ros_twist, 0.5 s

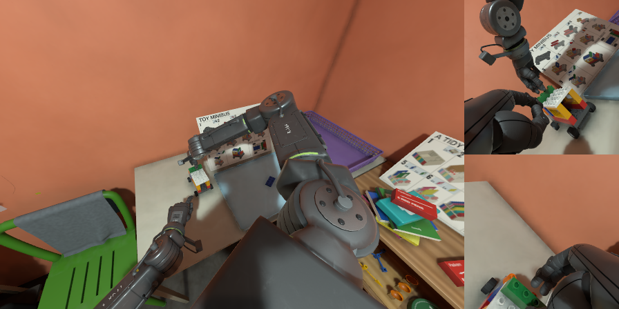R 561 -329 884, -2 0 -100, 95 -31 -2, 20, tips 13 23 104, 20 56 105, 5 56 105, -9 35 51, -18 33 47. L 408 -165 869, 32 -34 -88, -61 64 -47, 0, tips 28 -66 79, 24 -92 102, 4 -34 54, -8 -32 49, -18 -31 46. Base. Head -50 44. Camera 107 -65 1426, 47 -55 -69, -76 -65 0

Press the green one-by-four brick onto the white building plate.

right_twist: {linear: {x: -0.016, y: 0.006, z: -0.018}, angular: {x: 0.00, y: 0.00, z: 0.00}}
right_gripper: {position: 0.020}
right_thumb: {thumb_x: 0.000, thumb_y: 0.000, thumb_z: 0.000}
right_index: {index_x: 0.000, index_y: 0.000, index_z: 0.000}
right_middle: {middle_x: 0.000, middle_y: 0.000, middle_z: 0.000}
right_ring: {ring_x: 0.000, ring_y: -0.003, ring_z: 0.007}
right_little: {little_x: 0.000, little_y: 0.000, little_z: 0.002}
left_twist: {linear: {x: 0.000, y: 0.000, z: 0.000}, angular: {x: 0.00, y: 0.00, z: 0.00}}
left_gripper: {position: 0.000}
left_thumb: {thumb_x: 0.000, thumb_y: 0.000, thumb_z: 0.000}
left_index: {index_x: 0.000, index_y: 0.000, index_z: 0.000}
left_middle: {middle_x: 0.000, middle_y: 0.000, middle_z: 0.000}
left_ring: {ring_x: 0.000, ring_y: 0.000, ring_z: 0.000}
left_little: {little_x: 0.000, little_y: 0.000, little_z: 0.000}
cmd_vel: {linear: {x: 0.000, y: 0.000}, angular: {z: 0.000}}
head: {pan: 0.00, tilt: 0.00}
